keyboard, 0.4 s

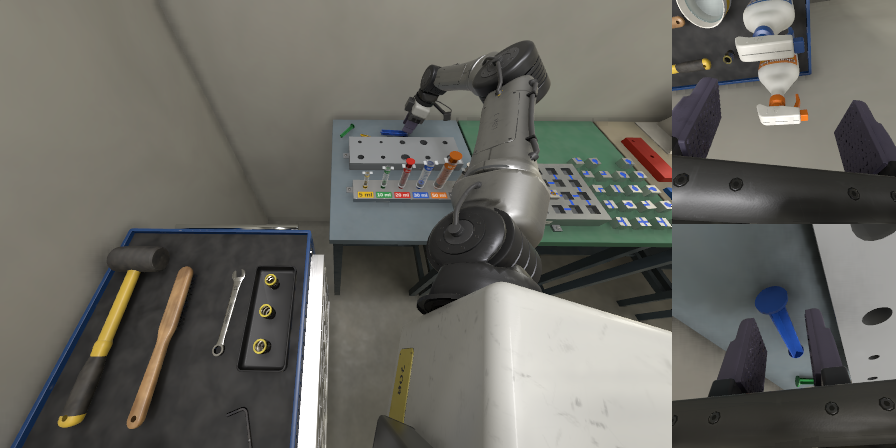R 278 550 761, -23 97 5, -22 0 -98, 34. L -325 106 -343, 0 100 0, -32 0 -95, 94. Base. Head -71 60. Camera 605, 0 86 51, 100 0 0

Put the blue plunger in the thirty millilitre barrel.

R> d8 f12 w6 i1 q4 j3 z2
